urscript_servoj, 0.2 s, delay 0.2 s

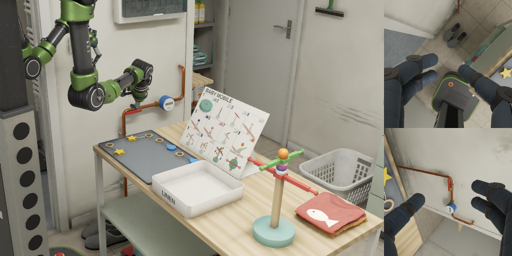R joints -9 -4 102 14 -84 -62, 501 -16 238, 33 79 -52, 9 52 85, 58, tips 0 -38 145, 12 37 147, -12 37 146. L joints 8 4 121 30 -102 109, 517 261 354, 21 20 -96, 36 -93 -11, 25, tips 0 21 146, 12 -21 147, -12 -20 146. Torso joints 816. Base. Camera -906 -1436 964, 73 55 -40, 61 -79 3
servoj([-0.1626, -0.0654, 1.7781, 0.2499, -1.4709, -1.0847]) # right
rq_move(138) # right
set_thumb([0.000, -0.038, 0.145]) # right
set_index([0.012, 0.037, 0.147]) # right
set_middle([-0.012, 0.037, 0.146]) # right
servoj([0.1480, 0.0778, 2.1204, 0.5273, -1.7855, 1.9012]) # left
rq_move(205) # left
set_thumb([0.000, 0.021, 0.146]) # left
set_index([0.012, -0.021, 0.147]) # left
set_middle([-0.012, -0.020, 0.146]) # left
set_torso([0.816])
set_base([0.000, 0.000, 0.0000])

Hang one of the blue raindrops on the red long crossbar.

servoj([-0.1698, -0.0637, 1.7771, 0.2467, -1.4701, -1.0781]) # right
rq_move(137) # right
set_index([0.012, 0.038, 0.147]) # right
set_middle([-0.012, 0.037, 0.147]) # right
servoj([0.1556, 0.0789, 2.1169, 0.5307, -1.7866, 1.8953]) # left
set_thumb([0.000, 0.022, 0.145]) # left
set_index([0.012, -0.020, 0.146]) # left
set_middle([-0.012, -0.021, 0.146]) # left
set_base([0.000, -0.002, -0.0021])
